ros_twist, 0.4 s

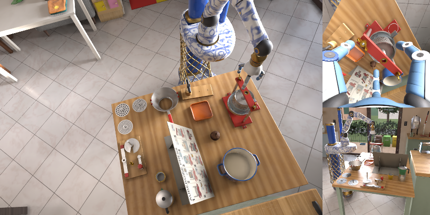R 511 60 291, 0 0 -100, 95 30 0, 104, tips 0 -63 147, 51 29 147, -51 29 147. Base. Camera 1010 -452 1264, -43 1 -90, 24 97 -11

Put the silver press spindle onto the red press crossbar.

twist: {linear: {x: -0.049, y: -0.089, z: 0.019}, angular: {x: 0.05, y: -0.36, z: -0.25}}
gripper: {position: 0.081}
thumb: {thumb_x: 0.000, thumb_y: -0.002, thumb_z: 0.000}
index: {index_x: -0.030, index_y: -0.017, index_z: 0.000}
middle: {middle_x: 0.029, middle_y: -0.017, middle_z: 0.000}
cmd_vel: {linear: {x: 0.000, y: 0.000}, angular: {z: -0.002}}
